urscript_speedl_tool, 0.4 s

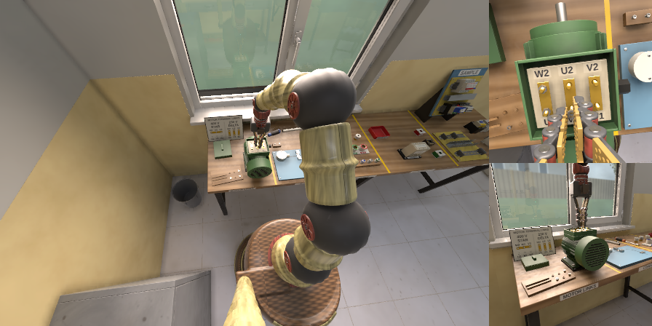R 77 730 566, 0 100 -1, 100 0 3, 6. Camera 950, 0 86 51, 100 0 0

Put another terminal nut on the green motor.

speedl(in_tool([-0.001, 0.002, 0.006, 0.00, 0.00, 0.00]), a=5)
rq_move(255)
